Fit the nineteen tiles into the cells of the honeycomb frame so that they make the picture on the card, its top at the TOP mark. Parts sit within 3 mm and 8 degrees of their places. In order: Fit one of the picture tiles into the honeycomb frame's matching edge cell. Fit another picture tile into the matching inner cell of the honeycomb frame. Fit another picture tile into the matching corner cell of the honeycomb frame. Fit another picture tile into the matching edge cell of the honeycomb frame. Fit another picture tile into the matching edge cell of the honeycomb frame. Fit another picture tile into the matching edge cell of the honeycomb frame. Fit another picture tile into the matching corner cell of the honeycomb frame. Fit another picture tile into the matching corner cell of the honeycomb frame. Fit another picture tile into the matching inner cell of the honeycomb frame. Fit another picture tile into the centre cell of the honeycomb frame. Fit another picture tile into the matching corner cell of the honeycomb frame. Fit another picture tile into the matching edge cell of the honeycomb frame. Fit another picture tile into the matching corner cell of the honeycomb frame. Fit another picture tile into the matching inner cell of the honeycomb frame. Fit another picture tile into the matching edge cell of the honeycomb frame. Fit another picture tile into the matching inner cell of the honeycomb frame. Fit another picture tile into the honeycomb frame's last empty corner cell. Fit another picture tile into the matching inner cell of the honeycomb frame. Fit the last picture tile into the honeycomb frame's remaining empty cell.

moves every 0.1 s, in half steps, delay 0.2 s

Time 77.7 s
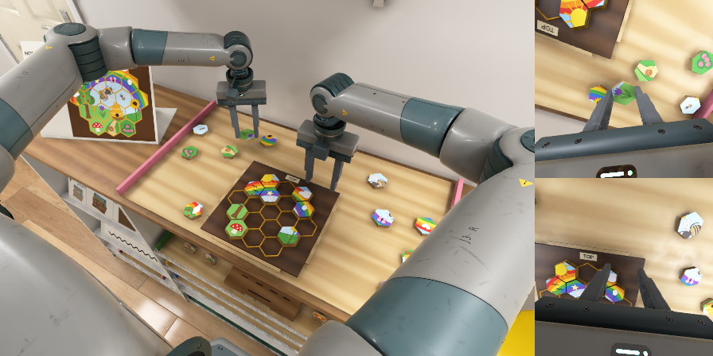C549 R535653376500600500587500451056e581570307 L483653422500600502400500494045e401572403

R580498516e511498486 L513498351498406500500
R580496516 L513498351498408500500
R581498514 L513500351498408500500
R583502515 L513502351498408500500
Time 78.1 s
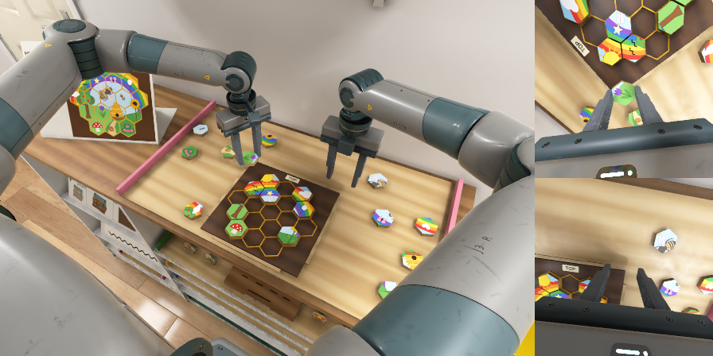C549 R550653380500600500588500452056e584569303 L485653395500600502422501437045e402571403

R581502514 L513504353498406500500
R578508516 L511508359498410500500
R573512514 L510512367498414500500
R559514511 L508512391498430500500
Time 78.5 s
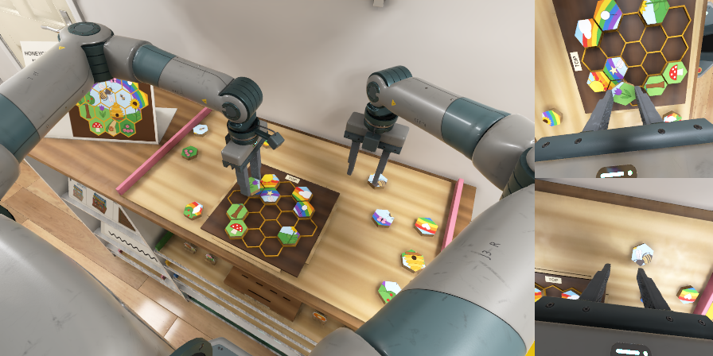C549 R563654382500600500588500452056e586570302 L487654373499600501460501408045e408572402

R541512507 L506512421498450500500
R521506505500498498500 L502508453500470498500
R508502502 L499504477
hold
